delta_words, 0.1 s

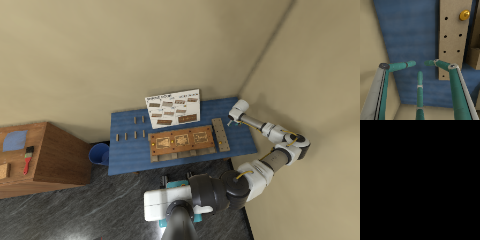R 426 1140 513, 14 99 5, -89 10 45, 29, tips 0 -21 199, 18 10 200, -18 10 200. Base. Camera 1233, 0 90 43, 100 1 0

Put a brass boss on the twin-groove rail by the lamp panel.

R right 63 down 5 away 22 tipaway 1 cw 10 tipright 1 open 1t500500500i500500500m500500500 B500500500
